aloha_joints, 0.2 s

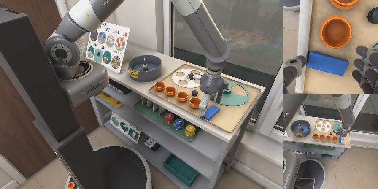R joints 46 47 -5 99 -2 39 -72, 430 -427 47, 2 0 -100, 99 10 2, 102, tips 0 -64 176, 30 61 178, 0 61 178, -30 62 178. Torso joints 825. Base. Camera -212 -649 649, 54 56 -63, 66 -75 -9
[0.795, 0.816, -0.091, 1.733, -0.029, 0.685, -1.255, 0.67, 0.000, -0.064, 0.176, 0.030, 0.061, 0.178, 0.000, 0.061, 0.178, -0.030, 0.062, 0.178, 0.825, 0.000, 0.000, 0.000]

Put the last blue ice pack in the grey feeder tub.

[0.790, 0.837, -0.089, 1.719, -0.025, 0.677, -1.247, 0.67, 0.000, -0.064, 0.176, 0.030, 0.061, 0.178, 0.000, 0.062, 0.178, -0.030, 0.061, 0.178, 0.825, 0.000, 0.000, 0.000]
